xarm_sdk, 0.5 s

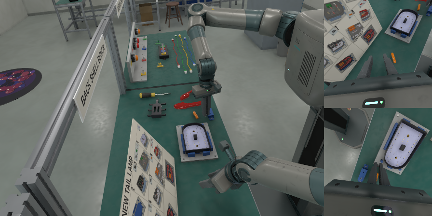R 472 -122 952, 0 0 -100, 96 27 -1, 8. L 550 290 973, 36 -47 -81, -79 -61 0, 40. Base. Camera 671 804 1705, 2 -80 -60, -99 5 -10
right.set_servo_cartesian([471.9, -122.5, 951.7, -179.7, 0.1, 105.5])
right.set_gripper_position(51)
left.set_servo_cartesian([549.9, 289.8, 973.2, 180.0, -36.1, -52.1])
left.set_gripper_position(264)
base.move(0.0, 0.0, 0.0)

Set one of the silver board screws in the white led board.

right.set_servo_cartesian([529.1, 5.7, 946.7, -180.0, -0.1, 158.4])
right.set_gripper_position(0)
left.set_servo_cartesian([549.1, 289.3, 973.6, 180.0, -36.1, -52.1])
base.move(0.1, 0.0, 0.0)
